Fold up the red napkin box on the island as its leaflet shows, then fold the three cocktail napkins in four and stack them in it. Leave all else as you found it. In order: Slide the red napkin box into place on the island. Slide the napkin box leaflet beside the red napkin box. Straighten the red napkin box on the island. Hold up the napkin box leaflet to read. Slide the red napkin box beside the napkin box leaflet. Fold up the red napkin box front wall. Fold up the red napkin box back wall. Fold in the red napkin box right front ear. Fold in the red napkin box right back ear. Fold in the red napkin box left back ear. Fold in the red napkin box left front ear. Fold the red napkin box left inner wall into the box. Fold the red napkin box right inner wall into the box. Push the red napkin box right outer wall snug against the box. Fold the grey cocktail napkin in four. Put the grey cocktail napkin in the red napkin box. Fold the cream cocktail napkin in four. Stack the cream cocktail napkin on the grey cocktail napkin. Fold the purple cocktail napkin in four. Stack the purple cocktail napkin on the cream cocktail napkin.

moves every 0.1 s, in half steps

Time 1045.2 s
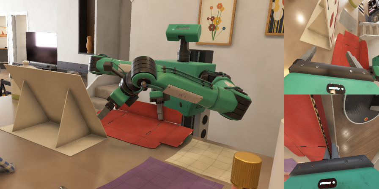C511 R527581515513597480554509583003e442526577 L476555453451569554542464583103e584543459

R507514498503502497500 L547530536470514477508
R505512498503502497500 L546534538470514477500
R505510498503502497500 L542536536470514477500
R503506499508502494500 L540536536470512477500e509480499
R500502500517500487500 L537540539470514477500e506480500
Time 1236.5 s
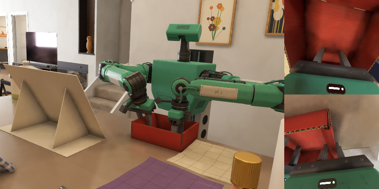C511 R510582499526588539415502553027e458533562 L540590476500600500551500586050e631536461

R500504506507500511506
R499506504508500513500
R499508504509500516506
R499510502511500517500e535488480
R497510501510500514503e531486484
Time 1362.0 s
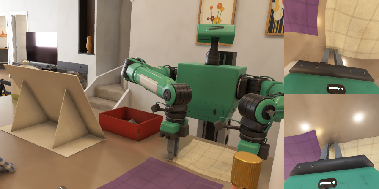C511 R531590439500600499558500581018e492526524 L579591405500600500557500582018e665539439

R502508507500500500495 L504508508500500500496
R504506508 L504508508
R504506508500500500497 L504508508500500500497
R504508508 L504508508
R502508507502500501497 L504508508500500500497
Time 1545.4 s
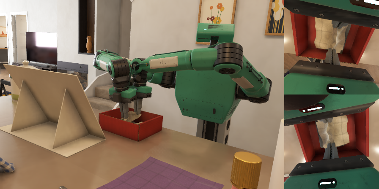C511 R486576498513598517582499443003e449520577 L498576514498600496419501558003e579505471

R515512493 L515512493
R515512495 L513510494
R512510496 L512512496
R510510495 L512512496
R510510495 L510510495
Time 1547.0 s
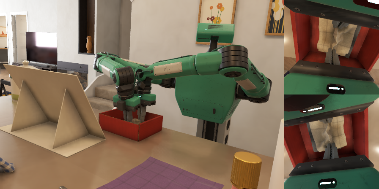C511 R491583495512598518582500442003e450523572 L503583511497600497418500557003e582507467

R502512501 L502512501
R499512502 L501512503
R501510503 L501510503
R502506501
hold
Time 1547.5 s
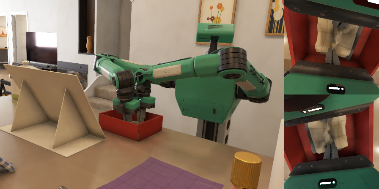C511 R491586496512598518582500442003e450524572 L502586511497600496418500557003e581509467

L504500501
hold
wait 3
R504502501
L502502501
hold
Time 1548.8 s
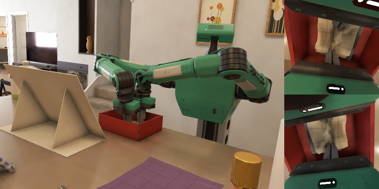C511 R491587496512598518582500442003e450525572 L503587511497600496418499557003e581509466

hold
R502500501
L504500501
R504502501
L504502501
R504500499500500500510 L504502499500500500510
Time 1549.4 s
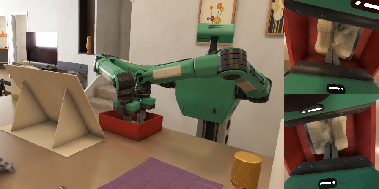C511 R491587496512598518582500442003e450525572 L502588511497600496418499557005e581509466

R505498498500500500507 L507500498500500500507
R508498496500500500509 L508498496
R508496496 L508494496500500500505
R508494496499500502507 L510494497500500500511
R508496496 L510494497
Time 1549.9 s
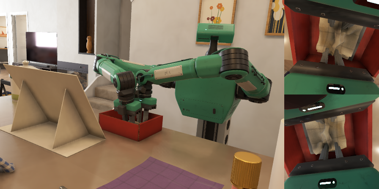C511 R492587495512598518582501442021e450525571 L504587510497600496418500558021e582509466

R510498497500500500506 L508496496500500500506
R510498497 L508498496
R508498496500500500506 L508500496500500500506
R508498496 L508498496
R510498497500500500506 L510498497500500500506
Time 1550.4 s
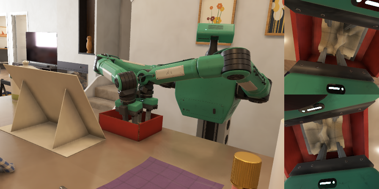C511 R493587494512598518581500442039e451525569 L505587509497600496418500557039e584509465

R510498497 L510498497
R508498496500500500505 L508498496500500500505
R508498496 L508498496
R508498496500500500503 L508498496500500500503
R507500498 L507496498
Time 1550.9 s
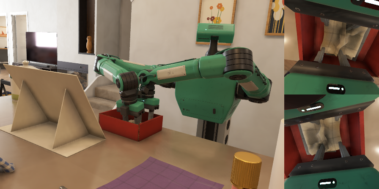C511 R495587493513598518581500442047e452525568 L507587508497600496418500558047e585509463

R506502500
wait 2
R502498501
hold
R502494501 L503494499
R502488501 L503488499
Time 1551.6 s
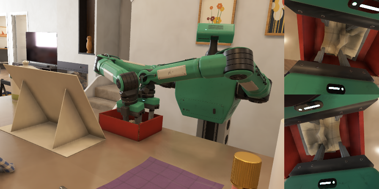C511 R495587493513598518581500442047e452525568 L507586508497600496418500558047e585508463

R503480499 L504480501
R501474498 L504472501
R501462498 L502462501
R501450496 L502450501
R502440494 L504440501
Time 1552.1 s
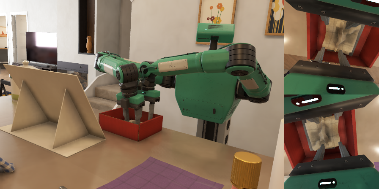C511 R495578492512598518581500442047e452522568 L507577508497600497418500558047e587505464

R499432496 L504432501e512470508
R499432496 L504432501e511468510
R499434496 L504436501
R499446496 L502446501
R499460496 L503460499
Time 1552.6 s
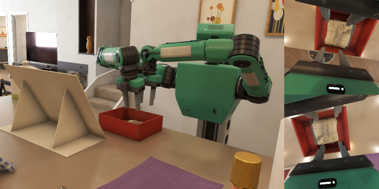C511 R494562490512598518581500442047e455515567 L507561508497600497418500558047e590497466

R501476498 L503476499
R502488501 L504488501
R504496501
hold
hold
hold
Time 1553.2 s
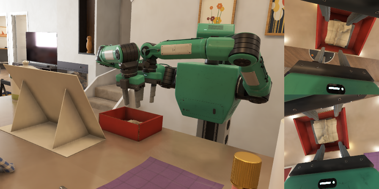C511 R494560490512598518581500442047e455513567 L507559508497600497418500558047e590496466

R501504503500500500477 L500504500500500500477
R499508504 L497510501
R495514507 L496516505
R497520509 L495520507
R497526509 L494526506
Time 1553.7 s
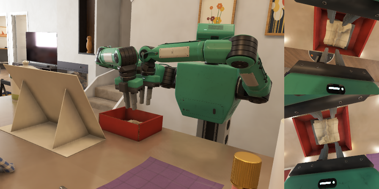C511 R492564492513598518581500442024e454515569 L506563509498600497418500558024e588498467

R495528509 L494530506
R494532511 L494534506e487514502
R496534511 L494538506
R496536511499498502500 L494538506
R497538509e494516504 L495540507
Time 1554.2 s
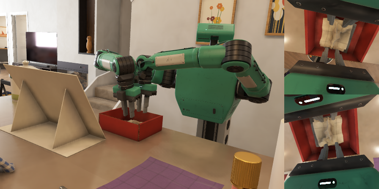C511 R490573494512598518582500443024e451519571 L503573511498600497418500557024e584502467

R499540508e495516502 L496540505
R502536507e496518501 L497538503
R502534507e496518501 L499536502
R502532505e498514499 L501534503
R502528505 L501530503
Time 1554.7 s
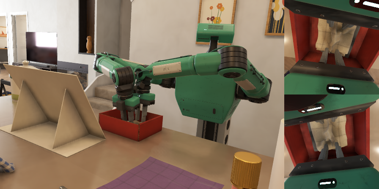C511 R490583496512598518582501443024e450523572 L502584511498600497418500558024e581507467

R505524504 L502524501
R505518504 L503518499
R504514501 L504514499
L504506501
L502500501
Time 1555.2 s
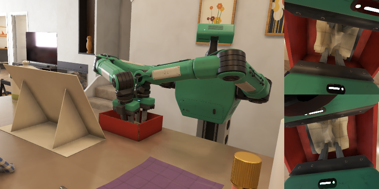C511 R490587496512598518582500443024e450525572 L502588511498600496418500558024e581510467

R504498501
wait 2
R502500501 L502500501
L502502501
R504502501
R504502501 L504502501
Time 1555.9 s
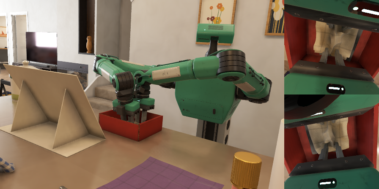C511 R490588496512598518582500443024e450525572 L502588511498600496418500558024e580511467

R503502503 L504502501
R503502503 L503504499
hold
hold
L502500501
hold
R502502501 L502502501
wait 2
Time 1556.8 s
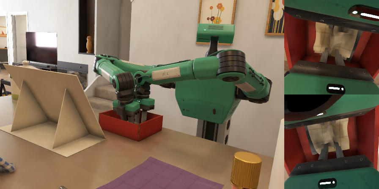C511 R490588496512598517582500443024e450526573 L502588511497600496418500558024e580511467

R504500501500500500505 L504502499500500500505
R504500499
R507500498500500500505 L507502498500500500508
R508500496 L508502496
R508502496502500501505 L508502494500500500505
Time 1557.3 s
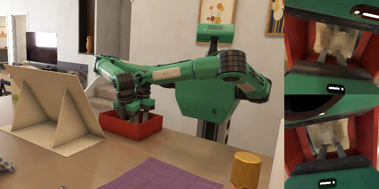C511 R491588496512598517582500443034e450526572 L502588511497600496418500558034e581511466

R510502495 L508502494
R510500497500500500506 L508502496500500500505
R508502496 L510502497
R508502496500500500505 L510502497500500500506
R508500496 L508502496
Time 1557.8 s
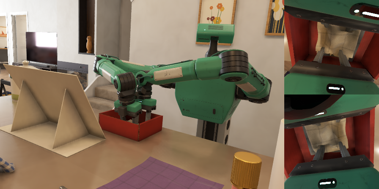C511 R492588495512598518582500443049e450526571 L504589510497600497418500557049e582511465

R508502496500500500505 L508502496500500500505
R508502496 L508502496
R508500496 L508502496
hold
R504502499
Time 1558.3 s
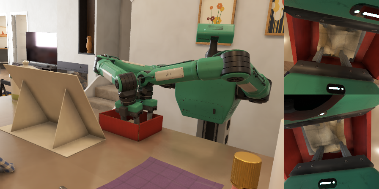C511 R493588494512598518582500443054e451526570 L505589509497600497418499557054e583511464

hold
hold
R504496499 L504496499
R503488499 L504488499
R503478499 L504478499
R501466498 L504468501
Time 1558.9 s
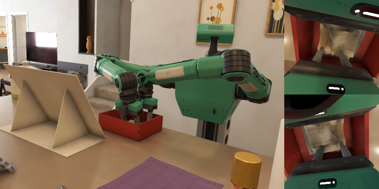C511 R493586494512598518582500443054e451525570 L505587509497600497418500557054e584510464

R501454496 L504454501
R499444496 L504444501
R499436496 L502436501e508470507
R499432496 L502432501e507466511
R499434496 L502434501
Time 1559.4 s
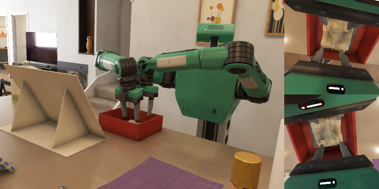C511 R493572493512598518582500443054e452518570 L505572509497600497418500557054e586502466

R499440496 L504440501
R499450496 L504450501
R501462496 L502462501
R503478499 L502478501
hold
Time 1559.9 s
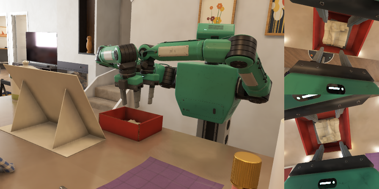C511 R492560492512598518582500443054e454514569 L505560509497600497418500558054e588498467

hold
hold
hold
R506498496500500500476 L513498494500510500476
R509496493 L524498487501520498500
R513496488 L532498482501522498500
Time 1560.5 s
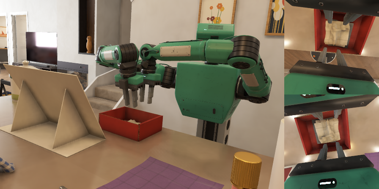C511 R493560491512598518582500443030e454514568 L507560507498600497424500565030e590499465

R514496486 L535498479499524497500
R514496486 L538498477499524497500e531502477
R514496484 L538498476501524498500
R517496481 L542498472501524498500
R518498479 L544498467501522498500
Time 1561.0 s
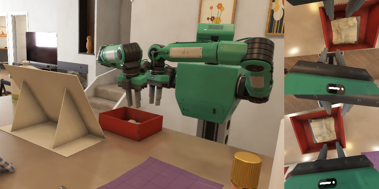C511 R496559486512598518582500443030e457513563 L517560500499600498440501580030e599500459

R517498476 L547498464501522498500
R517498476500498500500 L548500462499522497500
R516500474498488499500 L548500460499524497500e548510473
R516500472496476501500 L549500458501524498500e552512474
R517502470496472501500 L550502454501524498500e554516473
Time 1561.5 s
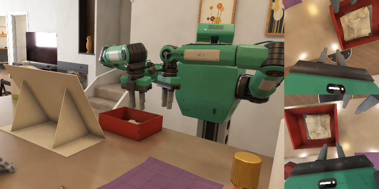C511 R500560479510598518588499453030e461513556 L530560489500600498459502591030e612503451

R516502467496470501500 L552504450501524498500e554522473
R515504465494470498500 L549504447499524497500e556520475
R514506467494470498500 L549506447499522497500e554520479
R514506467494470500500 L547506445499522496500e554522479
R515506465494470500500 L546506442501524496500e554524481
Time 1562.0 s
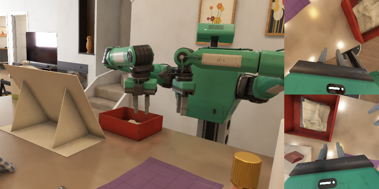C511 R503561469506599516598497479030e467515548 L543562475501600498480502598030e627508445

R513508464496470501500 L543508439501524498500e552524485
R513510464496472501500 L541510438499522497500
R511510464494470500500 L540510436499524497500
R508510465494470498500 L537510437499524497500
R510512465496470499500 L534512436499524497500
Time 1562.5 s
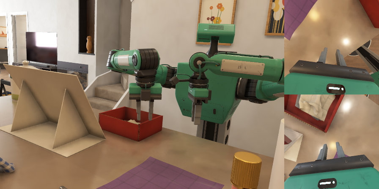C511 R506564459504599513600496507030e473517540 L553566457503600498502502600030e642514441

R510514465496470501500 L531514432501524498500
R508514467494470500500 L527514431501522498500e534518495
R508514467494470500500 L524514432499522497500e527514497
R507514469494470498500 L519514435499524497500e516514497
R506516470494470498500 L517516436499524497500
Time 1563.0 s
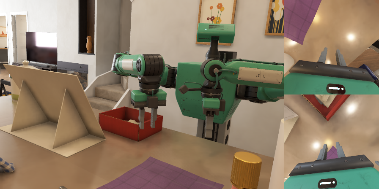C511 R508569449501600509594496534030e479520533 L560570439504600498524501597030e650519440

R504518470494470500500 L513516434499524497500
R506518472496472501500 L510516436498522499500
R505516474496472501500 L505518438498522499500
R505518474494470498500 L503516439499524497500
R504518476494470498500 L497516444499524497500
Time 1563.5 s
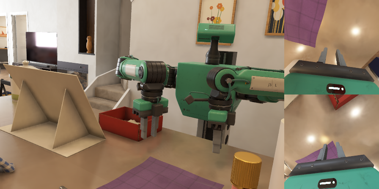C511 R510574441500600506581497559030e485524528 L562575421505600497544500590030e651523439

R503518480494470500500 L494516447499522497500
R504516482494470500500 L493514449498522499500e475506498
R503516484496470501500 L493514453498520499500
R503516486496470499500 L490512456498512499500
R502516488494474498500 L487512459
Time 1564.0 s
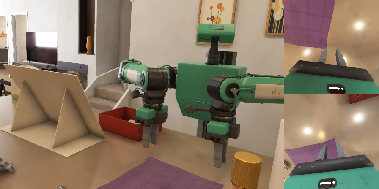C511 R511579435500600501562499579030e488528525 L560580407506600496558500582030e646526438

R501516490496484499500 L485512465
R502512494 L485510471
R504510495 L488508474
R503508497 L488506479
R500504500 L491502488
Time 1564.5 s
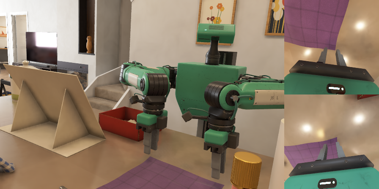C511 R512582433500600500558500582030e490530524 L557583399506600496558500582030e640528438

hold
hold
R501498504 L501496503500500500500
L501498503
hold
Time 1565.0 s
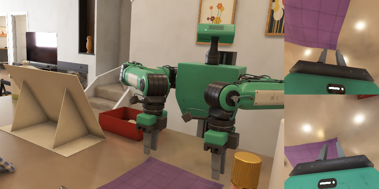C511 R512583433500600500558500582030e490530524 L557583399506600496558500582030e640528438

hold
R498498506 L499496504
L496496505
hold
R499498504 L499498504
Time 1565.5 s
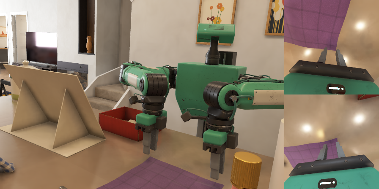C511 R511583433500600500558500582030e489530524 L556583399506600496558500582030e639528438

hold
hold
R499502504 L499502502
R499508504 L497508501
R499516502 L498514499
R499518502 L498518499
